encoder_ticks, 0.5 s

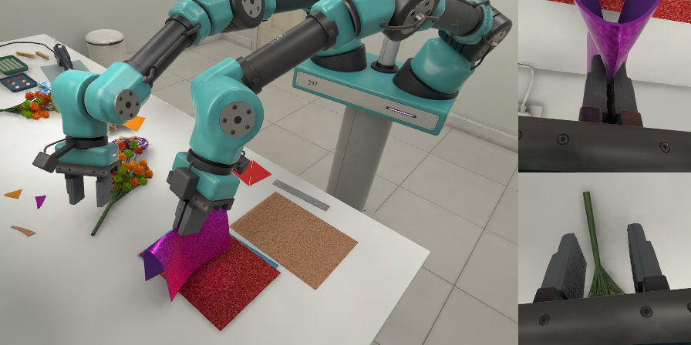R joints 1 77 32 -11 52 152, 910 -249 796, 31 18 -93, 49 -87 0, 40. L joints -18 75 48 -33 41 26, 894 -13 859, 43 -8 -90, 18 98 0, 3. Camera 1179 277 1286, -67 -40 -62, -55 83 6
2057,2928,2415,1924,2644,3773,40,1838,2902,2592,1670,2515,2345,3

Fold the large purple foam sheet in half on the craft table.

2057,2927,2416,1923,2642,3772,40,1838,2900,2594,1670,2517,2344,0
